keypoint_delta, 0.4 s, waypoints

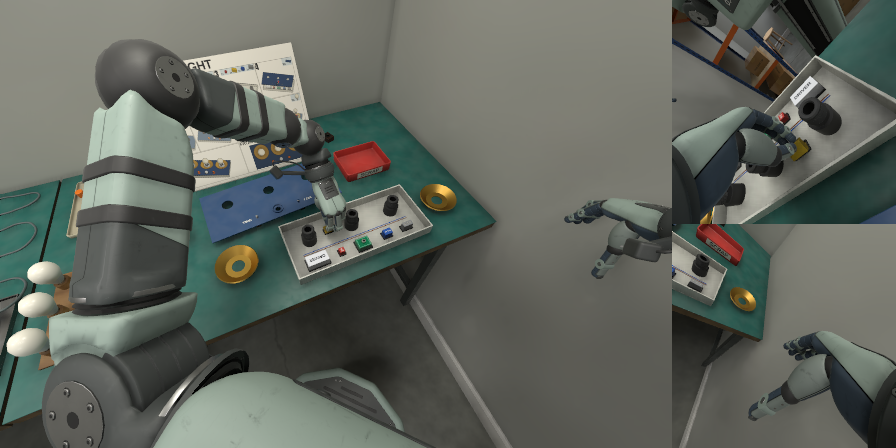R 392 354 217, 0 100 0, 15 0 99, 81, tips 13 -10 103, 18 89 104, 3 90 105, -11 90 102. L -19 512 371, 0 100 0, -52 0 86, 0, tips 13 -39 103, 20 -49 104, 5 -53 105, -9 -34 54. Base. Head 22 54. Camera 546, 0 81 58, 100 0 0

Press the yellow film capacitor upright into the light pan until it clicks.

R500500500 L501490499502500501500499499t500499500i500501500m500502500r500500499 B500500500
